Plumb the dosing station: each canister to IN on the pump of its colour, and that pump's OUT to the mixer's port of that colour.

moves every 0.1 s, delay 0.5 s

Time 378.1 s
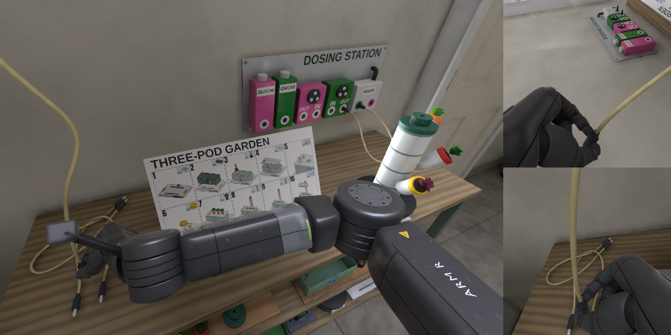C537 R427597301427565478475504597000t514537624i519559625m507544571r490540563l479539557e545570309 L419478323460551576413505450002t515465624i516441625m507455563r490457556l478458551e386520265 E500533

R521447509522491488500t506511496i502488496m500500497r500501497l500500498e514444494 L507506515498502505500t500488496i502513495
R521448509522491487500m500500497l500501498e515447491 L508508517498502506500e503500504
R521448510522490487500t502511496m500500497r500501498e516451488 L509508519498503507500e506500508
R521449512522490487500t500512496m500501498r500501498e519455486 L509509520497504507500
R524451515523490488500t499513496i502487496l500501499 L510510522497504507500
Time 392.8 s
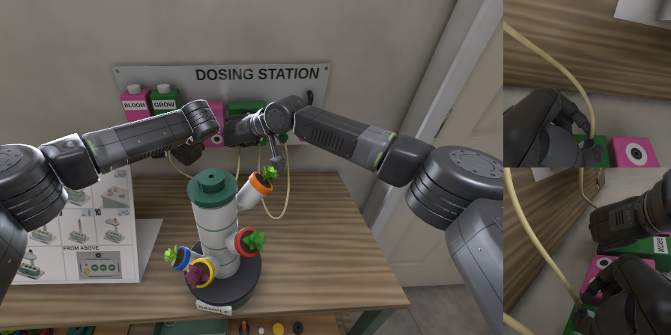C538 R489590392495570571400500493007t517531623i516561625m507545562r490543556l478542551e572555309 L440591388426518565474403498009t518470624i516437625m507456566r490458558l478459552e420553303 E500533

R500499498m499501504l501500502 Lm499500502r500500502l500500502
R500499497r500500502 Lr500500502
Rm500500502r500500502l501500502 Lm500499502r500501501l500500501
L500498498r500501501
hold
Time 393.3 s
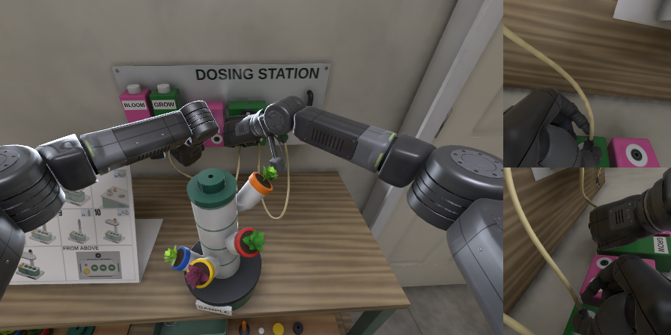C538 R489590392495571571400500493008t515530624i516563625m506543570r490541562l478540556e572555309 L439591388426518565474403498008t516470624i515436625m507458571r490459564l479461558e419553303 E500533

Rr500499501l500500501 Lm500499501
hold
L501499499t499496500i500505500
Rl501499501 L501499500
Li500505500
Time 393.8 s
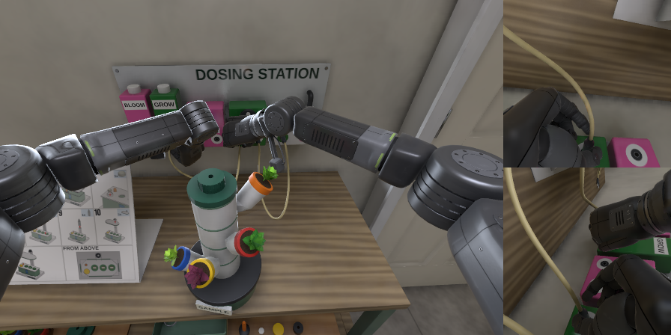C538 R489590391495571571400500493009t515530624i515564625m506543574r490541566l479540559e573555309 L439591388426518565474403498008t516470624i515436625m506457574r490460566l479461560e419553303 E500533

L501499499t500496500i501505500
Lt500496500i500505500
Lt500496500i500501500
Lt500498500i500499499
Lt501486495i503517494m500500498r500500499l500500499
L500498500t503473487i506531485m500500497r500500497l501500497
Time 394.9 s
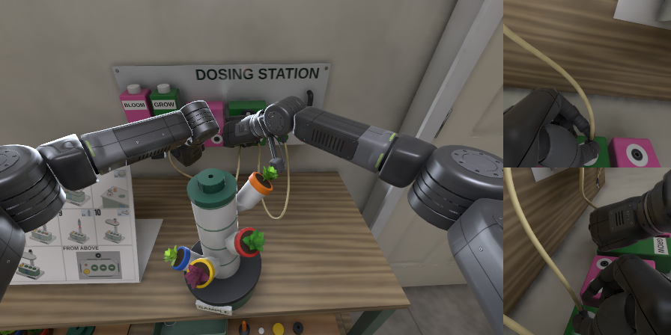C538 R489590391495571571400500493009t515530624i515564625m506543574r490540566l479539560e573555309 L440591388426518565474403498000t515462624i516444625m506457573r490460566l479461559e420553303 E500533

L504497506500501494500t501499501i500501500m500500505r500500504l499500504
Lt503482493i503517492m500500504r500499503l499499503
Lt505467482i507531480m500499500r500499500l500499500
Lt504463476i508535474m500500497r500500497
Lt503464477i508533475m500500497r500500497
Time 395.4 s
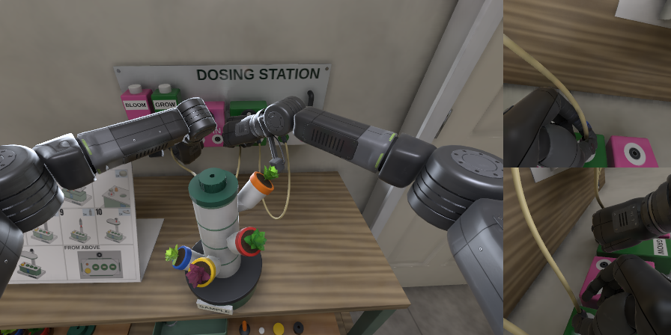C537 R489590392495570571400500493009t515530624i515564625m506543574r490540566l479539560e573555310 L439590389427521565470405497000t515458622i518450624m506456569r490460561l480461555e419553303 E500533

Lm500500497r500500497l500499498
L504496502t492499500i501503499m500500504r500500504l500501504
L503496500t493484492i504517490m500500503r500500502l500500502
L502496499t495471481i507530478m500500499r499499500l500499500
L501498498t496468479i508533476m500500497r500500497l501500498
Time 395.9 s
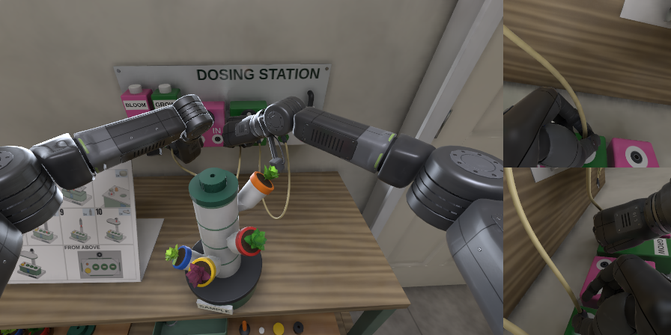C537 R489590392495571571400500493009t515530624i515564625m506543574r490540566l479539560e573555310 L439591390428524565466406498000t523454621i517452623m506456569r490460561l479460555e419554303 E500533

L501498497t495470480m500500497r500500497l501499498
Lt495472481i507531477m500500497r500500497l500499498
Ll500500498
Lm500500497r500499497l500500498
Lm500500497l500499498
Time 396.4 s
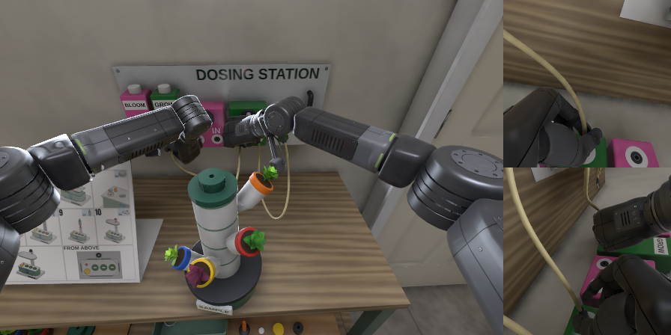C538 R489590392495571571400500493009t515530624i515564625m506543574r490540566l479539560e573555309 L439591389428524565466406498000t527450620i518453622m506456569r490459562l479460556e418554302 E500533

Lm500499498l500499498
L502497497t497473482i507530478
Lt496483490i505520487m500500502r499500501l501501501
L503496497t492504501i500500499m500502504r500501506l501502505
L503496496t490521506i498484504m500501505r500501505l501502507
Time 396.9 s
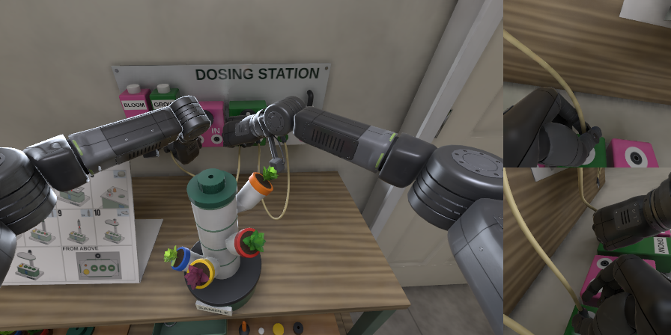C538 R489590391495571571400500493009t515530624i515564625m506543574r490540566l479539560e573555309 L438591389429524566466406497000t527449619i518454622m506456565r490459557l479459552e417554301 E500533

L504496495t488523506i497481504m500500508
L507495493i497480503r500500502l500500504
L509494492t493509501i498491501m500500505r500500502l500500502
L507495493i500499500
Lr500500502
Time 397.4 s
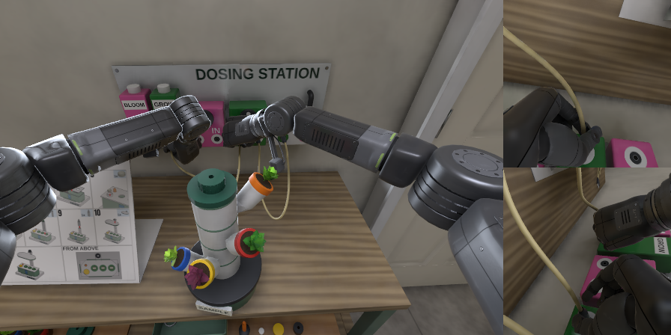C538 R489590391495571571400500493009t515530624i515564625m506543574r490540566l479539560e573555309 L438591389428524566466406497000t528450619i518452622m506457566r490459560l479460554e416554301 E500533

L500498498i500502500r500500502
hold
hold
hold
L502500501500500505500
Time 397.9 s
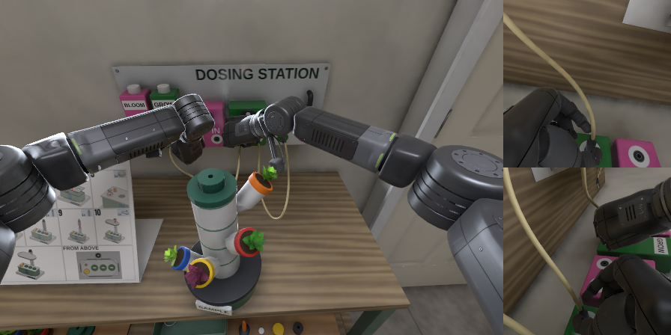C538 R489590391495571571400500493009t515530624i515564625m506543574r490540566l479539560e572555309 L441589386429524566466406497010t515471624i515435626m507457574r490460564l479461560e416553301 E500533

L503502502500499508500
L501503504500499508500
L497503504
L497501503
hold
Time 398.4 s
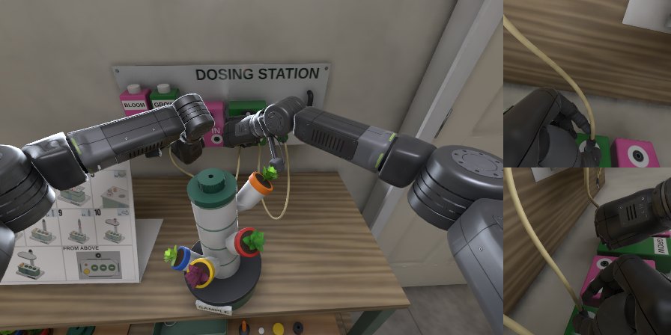C538 R489590391495571571400500493009t515530624i515564625m506543574r490540566l479539560e572555309 L441589386429524566466406497010t515471624i515436626m507457574r490460566l479461560e416553301 E500533

hold
hold
L500499498499501500500t500498500i500504500
Lt501496500i501506500
Li501506500
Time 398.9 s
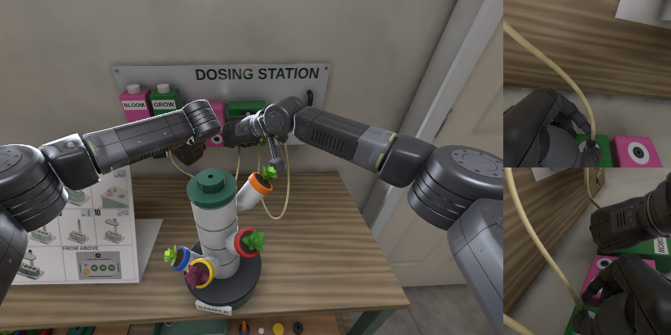C538 R489590391495571571400500493009t515530624i515564625m506543574r490540566l479539560e572555309 L441590388426518565474403497010t515471624i515436626m507457574r490460566l479461560e420553303 E500533

Lt500496501i501506500
Lt500497500i501506500
Lt500496500i500502500
Lt500494499
Lt500499500i500504499
L499499499t501487495i503519493m500500498r500500499l500500499
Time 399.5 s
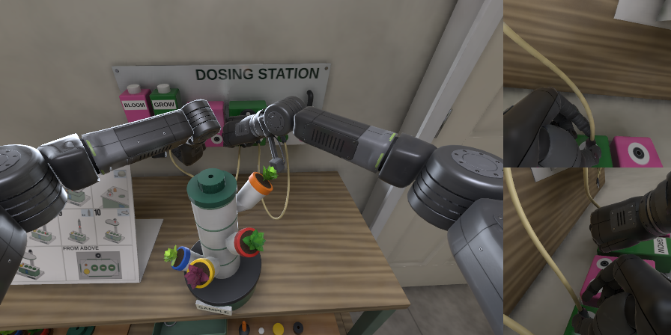C538 R489590391495571571400500493009t515530624i515564625m506543574r490540566l479539560e573555309 L441590388427519566474403499003t515467624i516441626m507457574r490460566l479461560e420553303 E500533

L498499500t503474488i506533484m500500497r500500497l500500497
L498499502500500498500t505461478i509541474m500500497
L499497504501500496500m500500497r500500497
L499497506501500494500t506459475i509542470m500500497r500500497l501499498
L499497507501500494500m500500497l501499498
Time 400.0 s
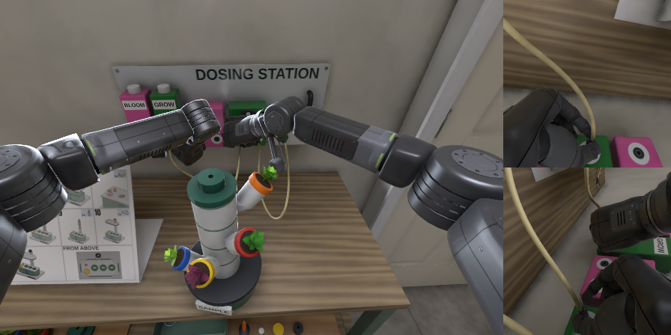C538 R489590391495571571400500493009t515530624i515564625m506543574r490540566l479539560e572555309 L441590388427519565474403499000t515464625i516442626m506457574r490460566l479461560e420553303 E500533

Lm500500497r499500497l501499498
L499497506501501498500i509544470m500500497r499500497l500500498
hold
L499497505t505462477m500500497r500499497l500500498
hold
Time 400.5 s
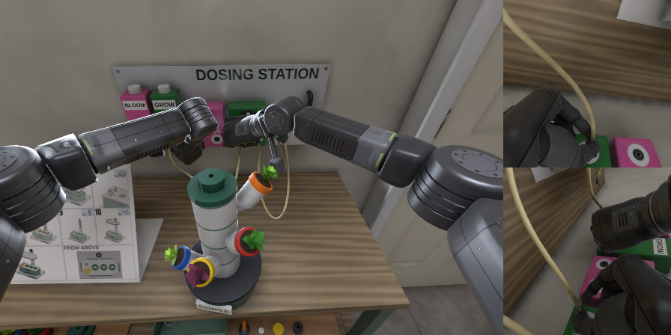C537 R489590392495570571400500493009t515530624i515564625m506543574r490540566l479539560e572555310 L440590389428523565469405498000t516462623i517446626m507457569r491460561l479460556e419554303 E500533

L498496505501500497500
L497495506501500491500m500499498r500499499l500499499
L496494507502500486500
L496493509502500484500
L496494509502501483500r500498499l500499499
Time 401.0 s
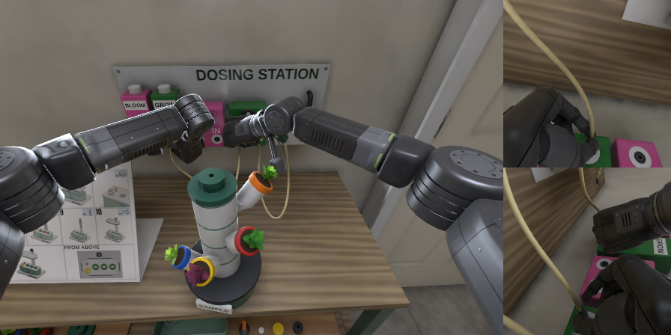C537 R489590392495571571400500493009t515530624i515564625m506543574r490540566l479539560e572555310 L440590390429525565466406499000t516460623i517444626m507456565r490459558l479460553e419554303 E500533

L498495509502501484500
L499495506503500487500
R501499500
hold
hold
